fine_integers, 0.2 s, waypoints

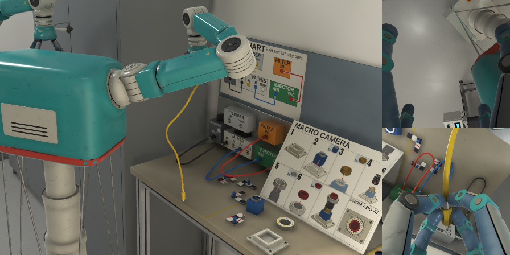R 271 -404 405, 2 -10 -99, 76 64 -5, 13, tips 0 -11 121, 11 0 123, 0 16 122, -14 0 122. L 239 179 428, 0 -1 -100, 0 -100 1, 126, tips 0 73 123, 73 0 123, 0 -73 123, -73 0 123. Camera -1181 -843 835, 88 28 -37, 32 -95 3
27103,-40377,40477,12964,27947,-1340,1326,0,-1107,12117,1118,0,12256,0,1558,12232,-1438,0,12228,23865,17865,42804,31364,15,62,12610,0,7273,12311,7280,0,12308,0,-7279,12308,-7281,0,12308

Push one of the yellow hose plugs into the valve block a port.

28418,-40705,36169,14669,27669,-1795,0,0,-279,11674,-566,0,11307,0,-152,11329,261,0,11303,23904,17871,42792,31368,25,55,12610,0,7273,12311,7281,0,12307,0,-7279,12308,-7281,0,12308
